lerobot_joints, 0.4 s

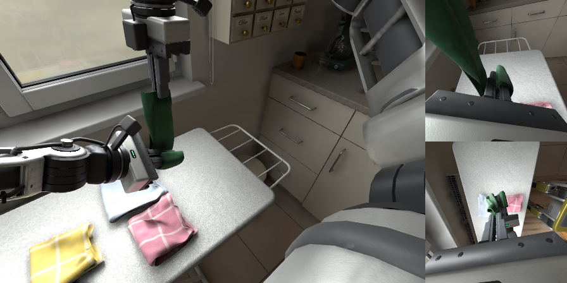R joints 120 44 -103 97 -63 91 -48, 437 -180 1167, -1 11 -99, -99 -17 -1, 4. L joints 100 8 -123 96 18 0 55, 420 -166 1007, 11 -84 -53, -93 10 -35, 4. Torso joints 475. Base. Head -37 43. Camera 106 -50 1354, 58 -44 -68, -60 -80 0
{"right_j1.pos": 120.3, "right_j2.pos": 44.2, "right_j3.pos": -103.3, "right_j4.pos": 97.4, "right_j5.pos": -63.3, "right_j6.pos": 91.0, "right_j7.pos": -47.8, "right_grip.pos": 4, "left_j1.pos": 100.0, "left_j2.pos": 8.4, "left_j3.pos": -123.2, "left_j4.pos": 96.0, "left_j5.pos": 17.9, "left_j6.pos": 0.1, "left_j7.pos": 55.4, "left_grip.pos": 4, "t1.pos": 475.3, "forward.pos": 0.0, "left.pos": 0.0, "turn_left.pos": 0.0, "pan.pos": -37.2, "tilt.pos": 43.0}

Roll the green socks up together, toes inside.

{"right_j1.pos": 118.9, "right_j2.pos": 47.0, "right_j3.pos": -102.8, "right_j4.pos": 97.4, "right_j5.pos": -62.6, "right_j6.pos": 89.6, "right_j7.pos": -50.0, "right_grip.pos": 0, "left_j1.pos": 100.0, "left_j2.pos": 8.4, "left_j3.pos": -123.2, "left_j4.pos": 96.0, "left_j5.pos": 21.0, "left_j6.pos": 0.2, "left_j7.pos": 58.4, "left_grip.pos": 0, "t1.pos": 475.4, "forward.pos": 0.0, "left.pos": 0.0, "turn_left.pos": 0.0, "pan.pos": -37.2, "tilt.pos": 43.0}
